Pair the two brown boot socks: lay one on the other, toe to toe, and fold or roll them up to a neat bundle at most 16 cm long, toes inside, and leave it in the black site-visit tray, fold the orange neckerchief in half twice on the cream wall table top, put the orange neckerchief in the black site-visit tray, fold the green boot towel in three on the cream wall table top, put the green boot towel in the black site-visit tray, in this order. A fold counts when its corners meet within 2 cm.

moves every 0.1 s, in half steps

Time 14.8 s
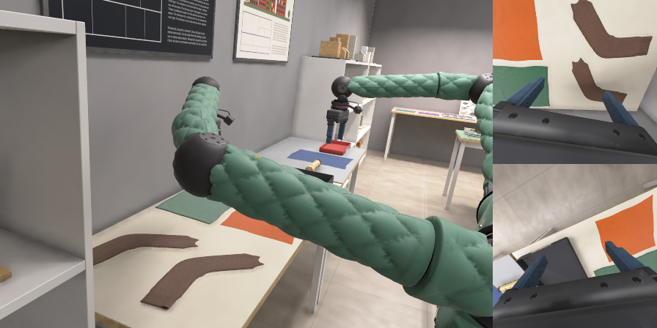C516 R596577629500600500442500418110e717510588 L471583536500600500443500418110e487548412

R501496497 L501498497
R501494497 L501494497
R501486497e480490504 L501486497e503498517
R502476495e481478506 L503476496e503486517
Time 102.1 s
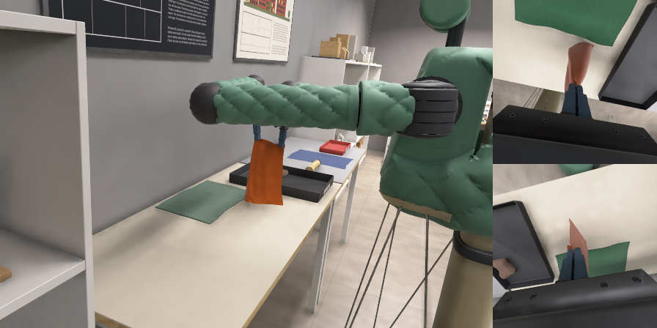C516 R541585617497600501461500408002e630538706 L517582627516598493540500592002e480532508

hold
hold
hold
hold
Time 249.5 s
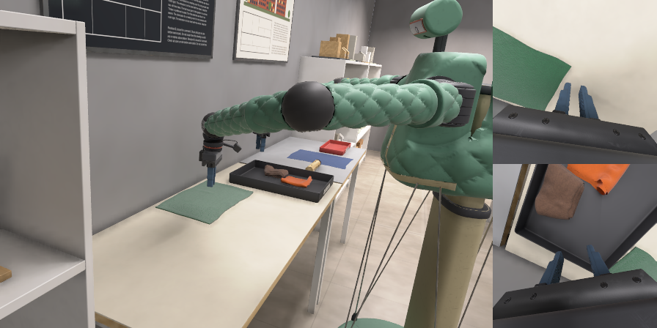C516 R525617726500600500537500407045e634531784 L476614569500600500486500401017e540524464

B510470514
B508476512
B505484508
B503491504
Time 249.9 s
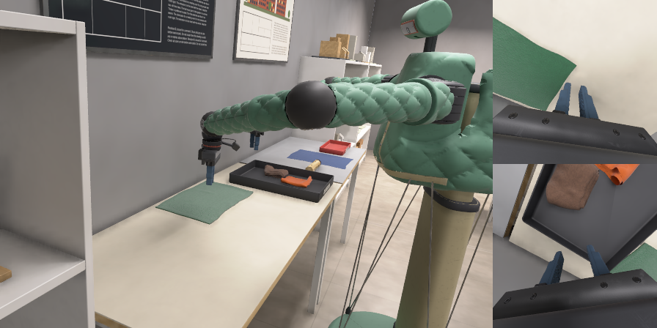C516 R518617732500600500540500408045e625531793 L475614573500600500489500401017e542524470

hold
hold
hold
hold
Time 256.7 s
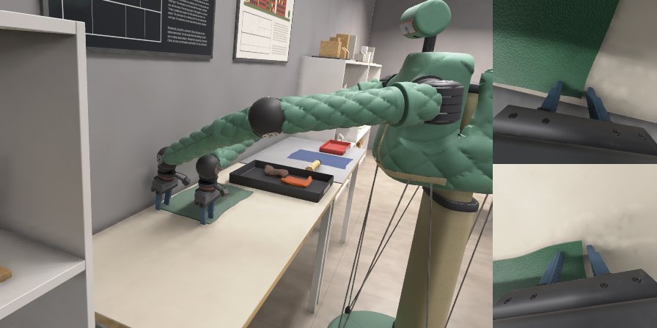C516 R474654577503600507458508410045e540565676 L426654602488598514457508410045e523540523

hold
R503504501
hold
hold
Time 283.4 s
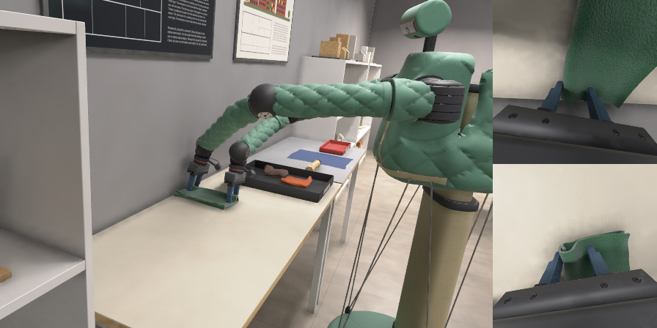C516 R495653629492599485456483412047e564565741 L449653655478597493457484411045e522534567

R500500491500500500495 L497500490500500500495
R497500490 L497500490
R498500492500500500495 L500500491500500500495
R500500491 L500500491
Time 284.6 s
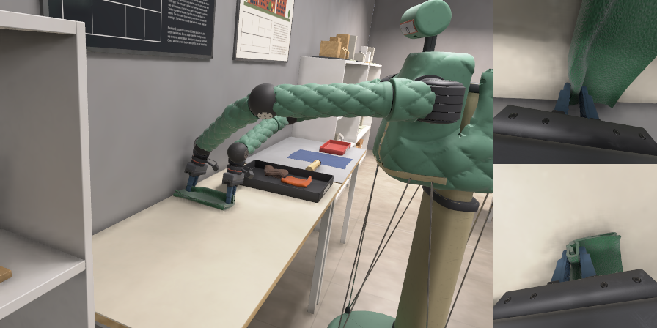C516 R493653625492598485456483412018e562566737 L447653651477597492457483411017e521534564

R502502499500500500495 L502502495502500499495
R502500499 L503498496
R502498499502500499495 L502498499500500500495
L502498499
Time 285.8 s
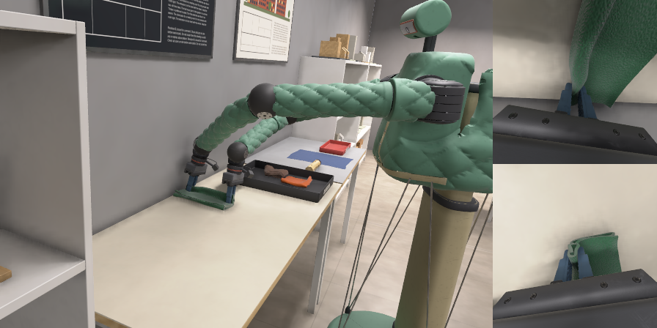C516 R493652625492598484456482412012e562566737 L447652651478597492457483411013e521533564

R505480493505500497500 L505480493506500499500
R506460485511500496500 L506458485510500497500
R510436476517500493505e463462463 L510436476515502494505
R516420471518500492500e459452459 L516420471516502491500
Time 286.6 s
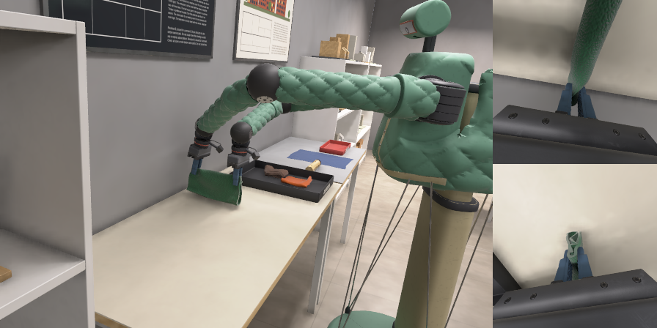C516 R501627617500600500455500410011e553551731 L454627643484598507455499410012e520515540

R550418483 L551418485502500499505e506456465
R550426486 L550424486e506458474
R542438488 L542436488e505470481
R533452489 L534448490e503484489
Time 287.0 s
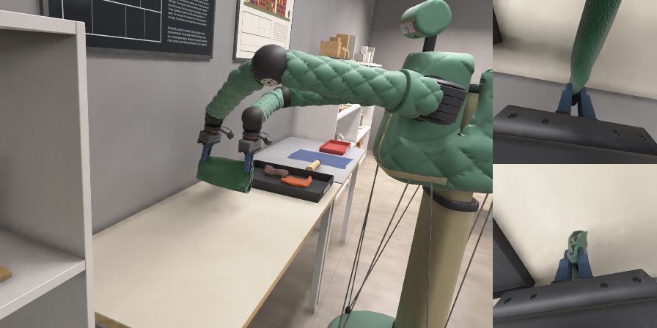C516 R511611614500600500455500410011e552544732 L464611640484598508455500410011e522502531

R518474492 L519470494e501500497
R507490496 Le498510505
hold
hold
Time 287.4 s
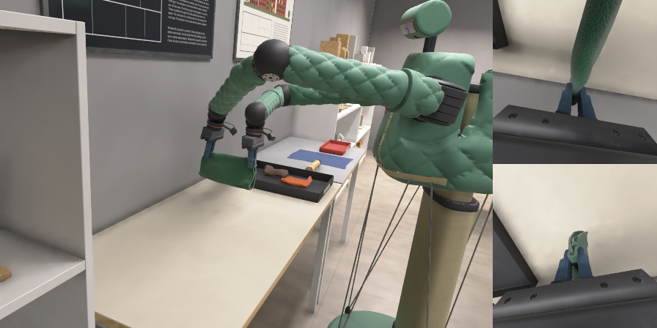C516 R513608613500600500456501410011e552543732 L466608639484598507455500410011e522500529

hold
hold
hold
R505496497 L503496501
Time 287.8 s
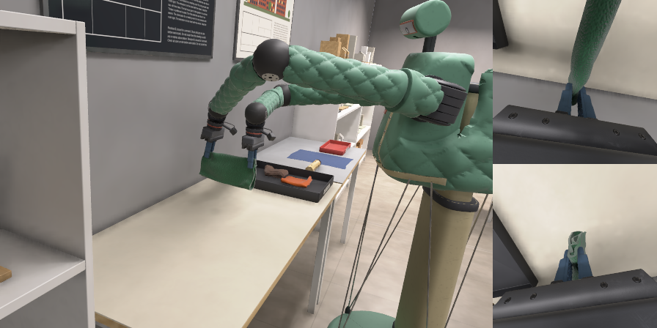C516 R513608613500600500456500410011e552543732 L466608639484598507455500410011e522500529

hold
L503498501
R502498499
hold
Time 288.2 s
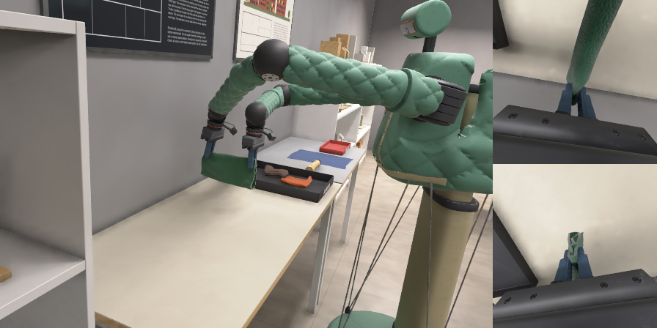C516 R513608613500600500455501410011e552543732 L466608639484598507455500410011e522500529

hold
R516498521 L516498521
R530498545 L530498545
R541500566e536496560 L541498566500500500500
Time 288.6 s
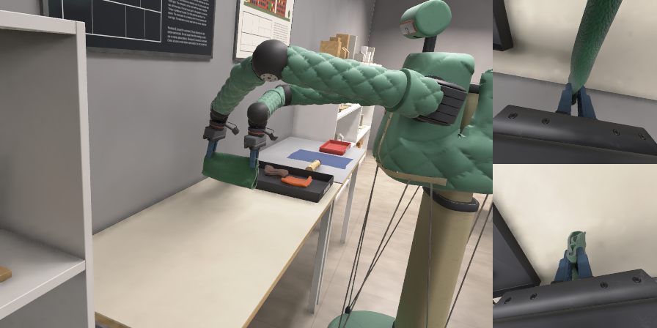C516 R516608618500600501455501410011e555543737 L469608644484598508455500411011e522500533

R546500575 L546498575
R547500577 L550500577
R548500574 L548502574e494520572
R546500570 L543500570e497518568
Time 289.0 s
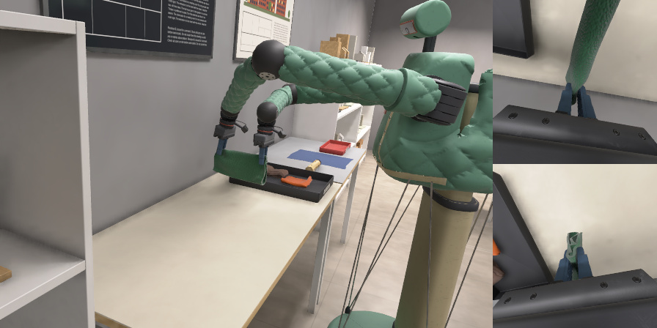C516 R526609634500600500456500410011e566541752 L479609660484599507456499410011e521500546

R542500568 L542500568e499518567
R543500565 L543500565e500518566
R543500565 L543498565
R542500563 L542498563
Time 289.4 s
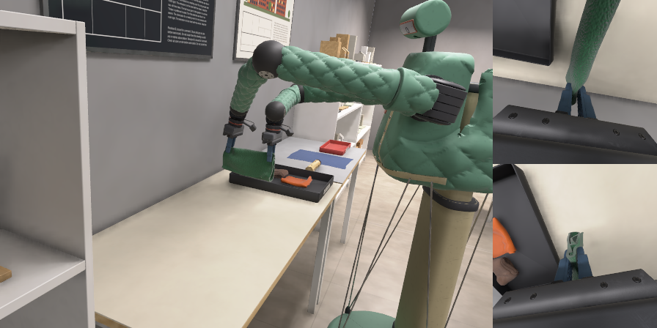C516 R535609649500600500456500410011e579540766 L488609675484599507456500410011e522500559

R541500562 L541498562
R538500559 L538500559
R538500559e560494547 L538500559
R538500556e560486547 L537498557
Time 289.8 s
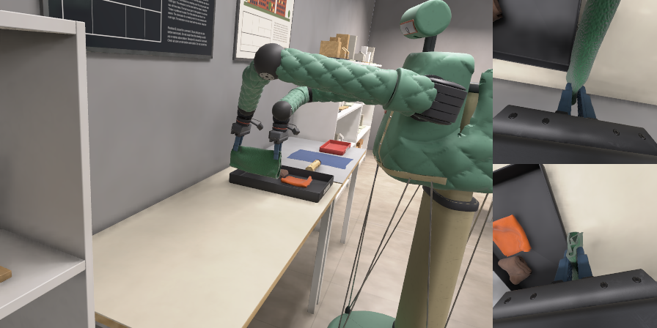C516 R543610663500600500455500410011e592539777 L497610689485599507456500410011e523502571

R537500555 L537498555
R537500555 L536498553
R535502551 L534502552e513520564
R529516543 L529514543e512528558
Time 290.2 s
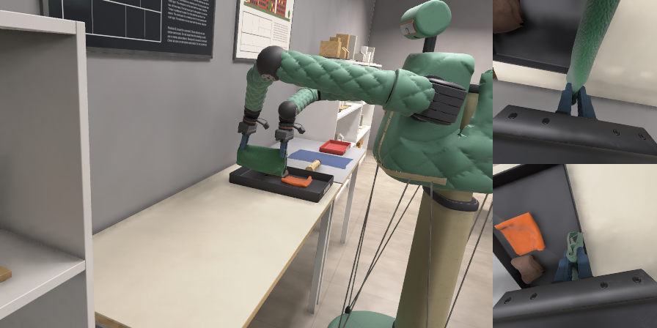C516 R551610675500600500455500410011e607537786 L504611701485599507456500410011e526503582

R523530533 L523528533
R513544516 L513544516
R503548501500500500500 L504548500
R499550494497500502500 L499550494497500502500
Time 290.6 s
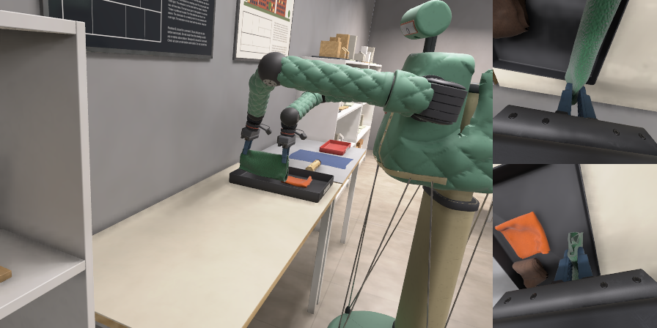C516 R554620680500600500456500410011e612540788 L507620706485599507456500410011e527509587

R502546495491500505500 L500548496493498504500
R506546503486500508500 L506544503490498506500
R509542511483500510500e551510522 L510538510486498508500e519554554
R511536516480500509500e557502523 L511534516486498508500e516570553
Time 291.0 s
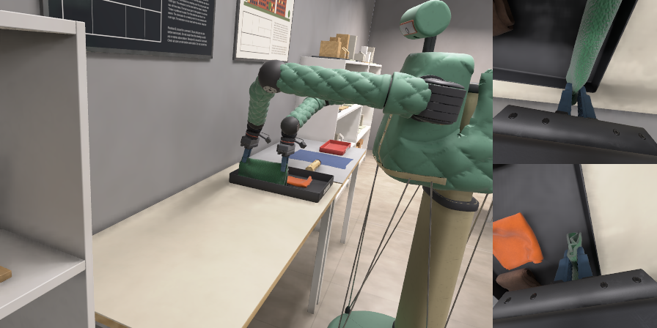C516 R554630681495599491456490411011e619544790 L508630707481598500457491410011e529516595

R512534518480500509500 L511534519486498508500
R511532519480500509500 L511534519486500508500e522582552
R512530521480500509505 L512530521484500509500e525594548
R512532521480500509500 L512534518485498506500e529592552
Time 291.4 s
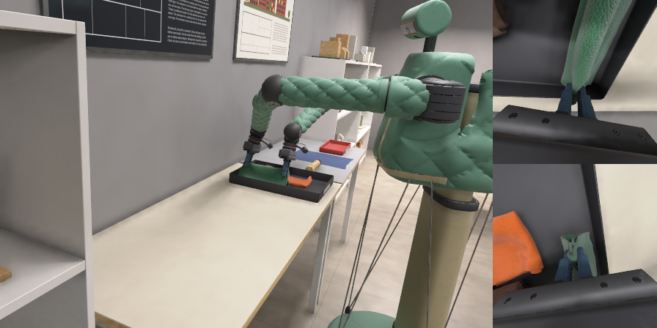C516 R557638685489597476457474414011e632544795 L510638712476596489458479412011e533530603

R511532519482500508500 L511530519486498508500e534580552
R511532519483500507500 L511530519488498507500e536578553
R511530516486500508500 L511532516488500507500e538576548
R511528515486500508500 L510528513490500506500e538570548
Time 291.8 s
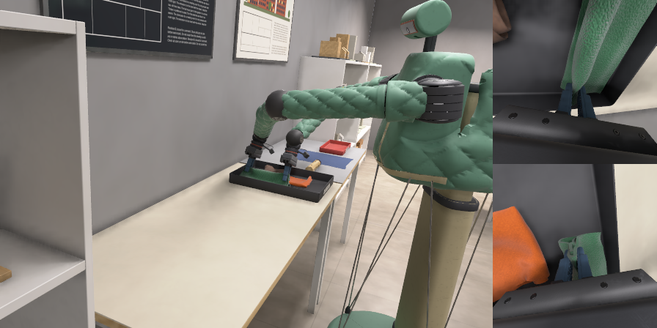C516 R559645690484592465459461417011e642543797 L512645716473594479460469414011e538544610

R509524511487500505500 L509524511491500505500e537554546
R506512506 L504512507496500505500e528530537
R504504500498500501500
R501498497
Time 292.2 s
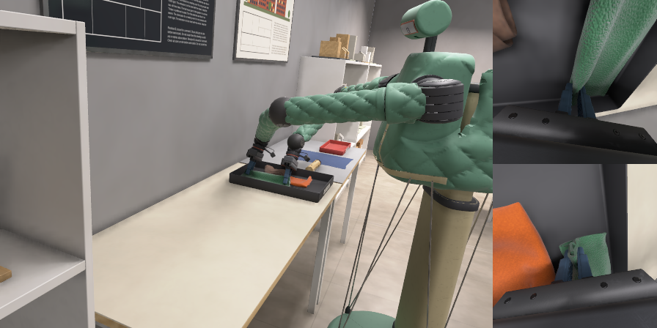C516 R560649692482590459460456420010e645543798 L513649718470592475461464415011e542549614

L502500495500500500500
R502496499498500501530 L501498497498500501529
R506488506 L504488503
R510478513 L507476508500500500500
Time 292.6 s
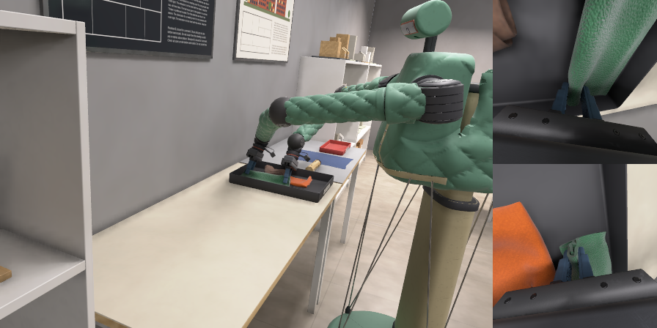C516 R560648693481589459460455420023e647543798 L513648719470592474461464415035e542548615

R511466516 L507464508
R511456516503500498500 L507454505503500498500
R507448505515500494500 L503446496511500496500
R502444495525500488500 L496442489520502491500
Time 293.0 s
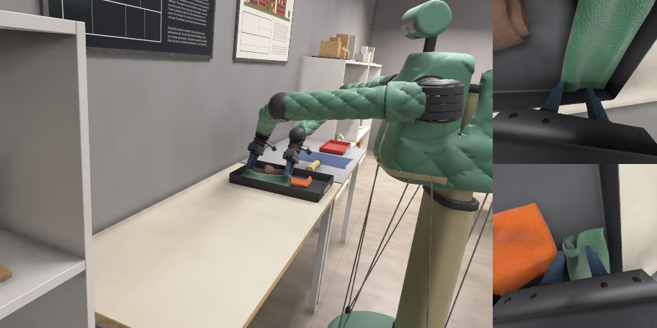C516 R562640696483591463459459418040e651539799 L514639720471593478461467414040e539543612

R495444487533500486500 L491448480525502488500
R494452485535500485500 L491456480525502488500
R498470488522500490500 L497472486516502491500
hold
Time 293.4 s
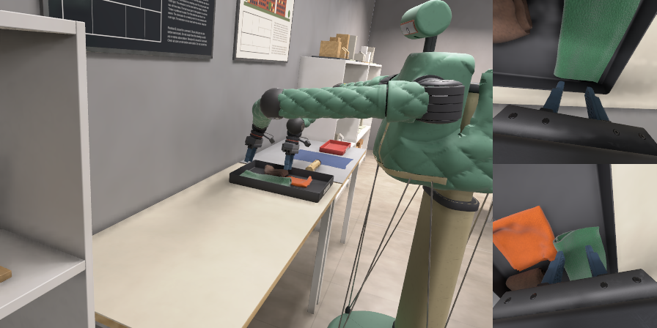C516 R560631694492598483456481412040e640539797 L512631717478597494457485411040e532540599

R505498502502500499500
hold
L501496497
hold
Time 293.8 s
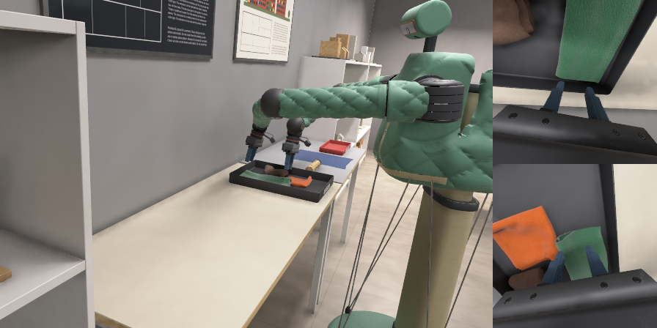C516 R561631695492598483456482412040e640539797 L512631717479597494457485411040e532540599

hold
R499496494 L500498496
R499498494 L500498496
R500498496 L502498495
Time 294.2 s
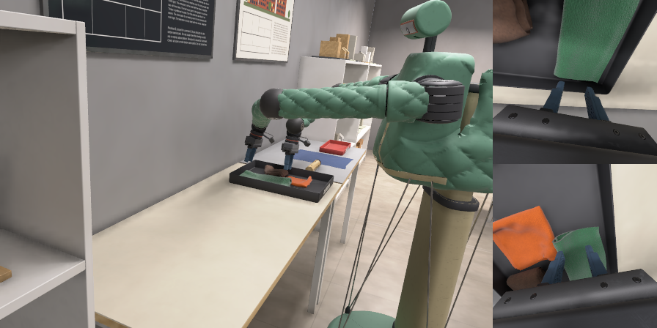C516 R560631694492598483456482412040e639540797 L512631716479598494457485411040e532540598

hold
hold
L501496497
R502496495 L500494496
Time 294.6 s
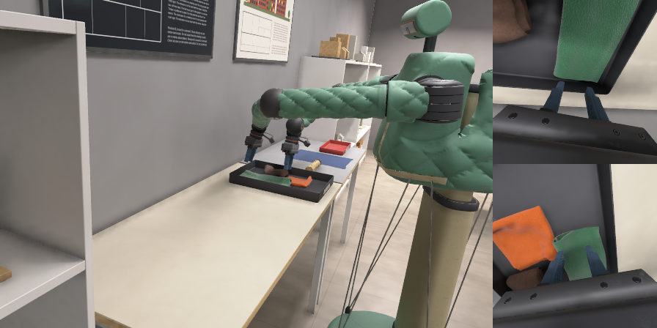C516 R560631694492598483456482412040e639540797 L512631716479598494457485411040e531540598

R497486483503500498500e473500492 L496484481504500500500
R493470467508500498500e451500486 L490470462506500499500
R489456447513500495500e426506477 L480456440510500497500
R488450433515498494500e406506467 L476446429511500496500
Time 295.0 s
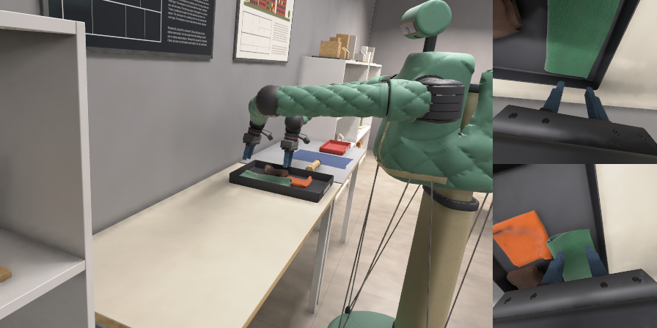C516 R558624686495599490456489411040e629540794 L508624707480598499457490410040e527536588

R489450426515500494500 L476448420511502496500
R493456422512500493500 L477456414510502494500
R499466416509500495500 L477464410510500494500
R501476412508500498500e400512444 L478474407510500497500
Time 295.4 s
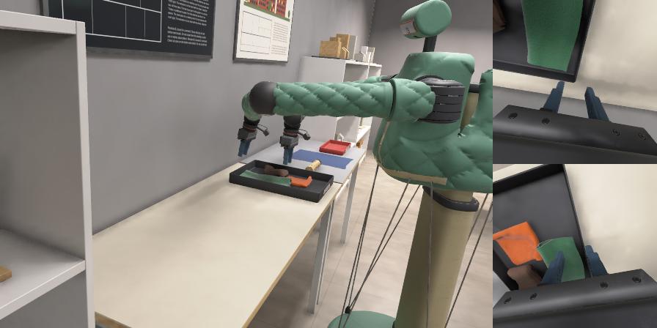C516 R556616669499600498456498410040e607542785 L503616689484598507456499410040e521532565

R503482411508500498500e399510437 L481484405510502497500
R504486408505500497500 L483486404509502495500
R505488406505500497500 L480488399509500495500
R504488408505500497500 L480486403509500495500
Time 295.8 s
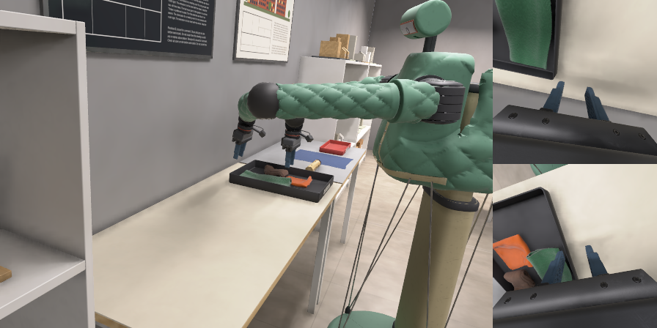C516 R556614649501600503456503410040e586545771 L498614668486598514456507411040e520531541

R505488410505500497500 L482488407507500496500
R505488415503500498500e425510423 L483488411507500496500
R505490431503500498500 L487490427507502496500
R505492447 L491492443505502497500
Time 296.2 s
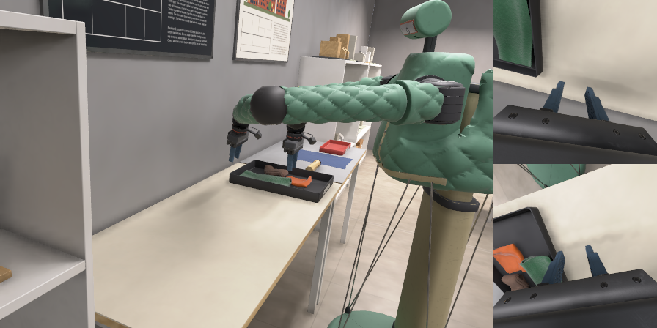C516 R557612633503600506456507411040e569547755 L494612651489597520455513412040e522531520

R504496470502500499500 L497494470
R501496490 L501496490
hold
R503498501
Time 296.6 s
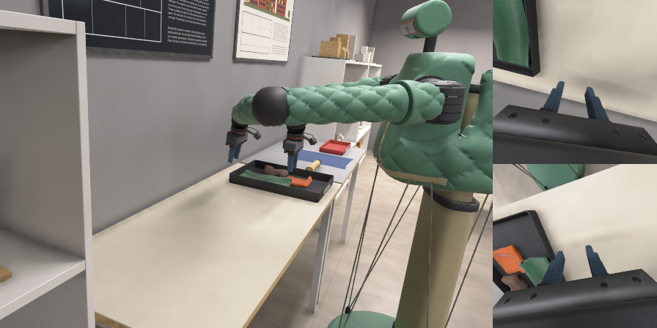C516 R556612630503600507456507411040e566548751 L493612648490597520455513412040e523532516

hold
hold
hold
R503498501 L503496501
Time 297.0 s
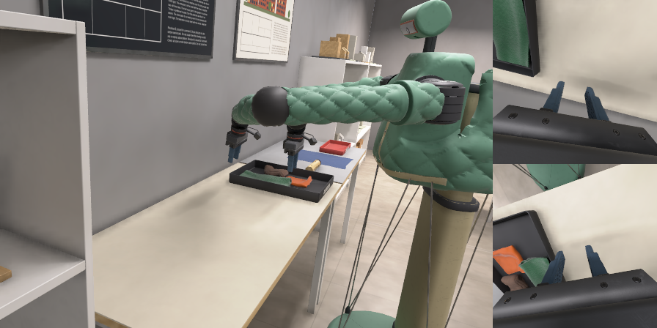C516 R557612630503600506456507411040e566548751 L493612648490597520455513412040e523532516

hold
hold
L503498498
hold
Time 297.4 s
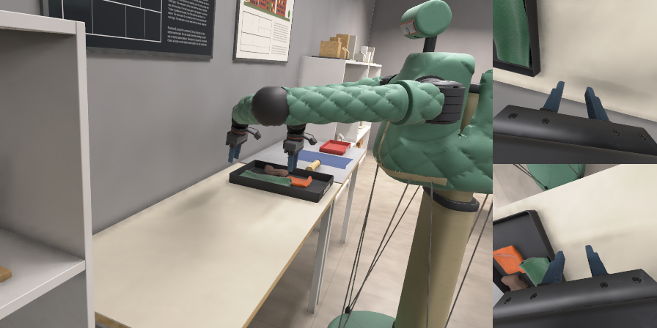C516 R557612631503600506456507411040e566548751 L493612649490597520455513412040e523532516

R503498501 L503498501502494499520
R504498511 L505500513502478495500
R506500524498500501500 L509504529500460491500
R509502536 L514506542500446488500
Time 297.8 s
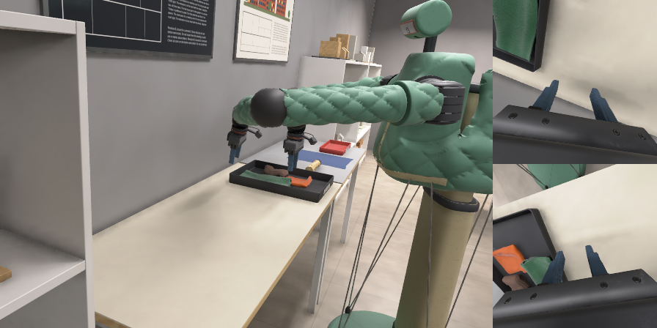C516 R557612635503600506456506411040e569548755 L495613653490598518476515404060e522533520

R510502543499500503500 L516506549500438488500
R510500543499500503500e538492543 L516506549500434488500
R510502543498500501500e540488544 L517508550499432487500
R509502541498500501500 L516508549500432488500
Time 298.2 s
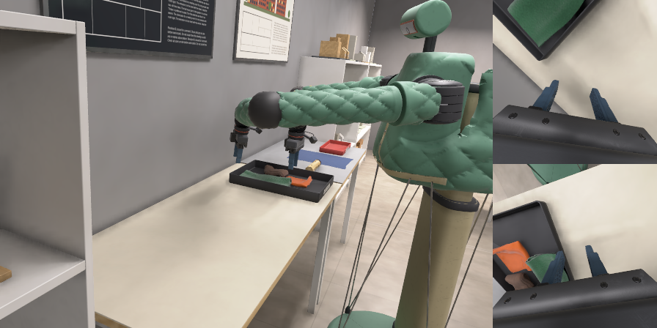C516 R559613645502600504456505410040e577546763 L498615664492599513526515405060e521537532

R507502542498500501500 L516508549499430489500
R507502542498500501500 L513506548500432491500
R509502541498500501500 L514506550500432491500
R509502541498500501500 L516508549500432491500
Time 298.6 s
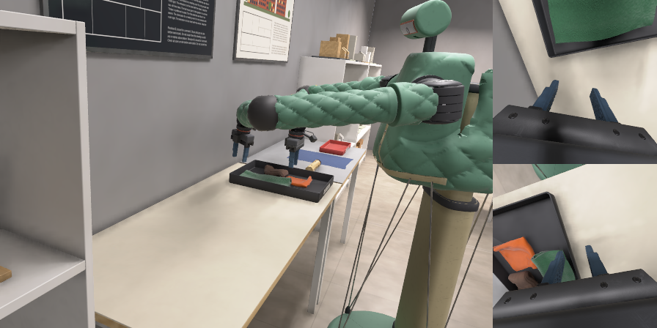C516 R561614654501600503456503410040e588545772 L501617676494599508571510430060e521541545

R509502541498500501500 L516508549498432492500
R509504541498500501500 L516510549497432495500
R508506544498500501500 L516512549497430495500
R508508544e551492534 L515514547499432494500
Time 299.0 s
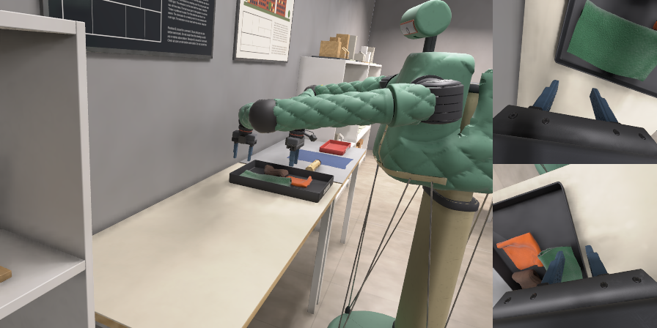C516 R562616664500600501456501410040e599544780 L504620686496600504597504474060e522545559

R508508544e548486533 L516516549499432494500
R508510544498500501500 L516520549497430495500
R508512544 L516524549495430496500
R509514541 L514526550497432495500
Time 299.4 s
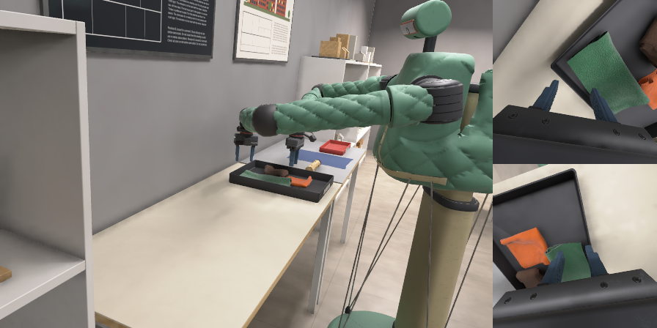C516 R564619674500600500456500410040e610542787 L507626698500600500596500526060e525551572

R507516542 L516530549496432493500
R506518540 L514534545494432494500
R506520540 L515534547494434494500
R506520540 L514536545495436496500
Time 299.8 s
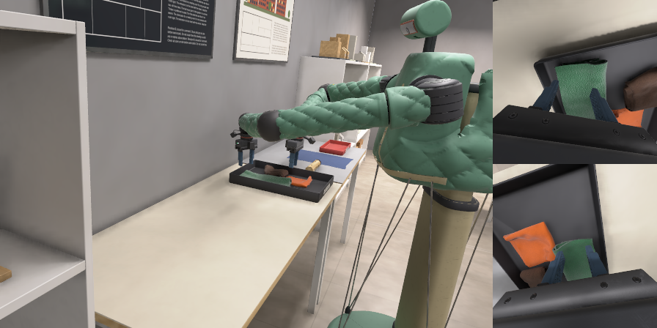C516 R565624683500600500456500410040e620541791 L509634709506600497571498570060e530558585

R505518538 L513532543494438497500
R505514529 L511526533494452497500
R504510520 L511516524495466498500
L506506510497482499500
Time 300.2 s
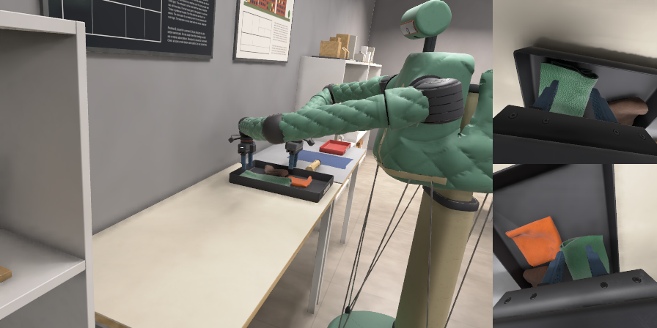C516 R566627690500600500456500410040e627541794 L511639716510599495545500589060e536562596

R502498499 L503500501500494500500
hold
hold
L501496497
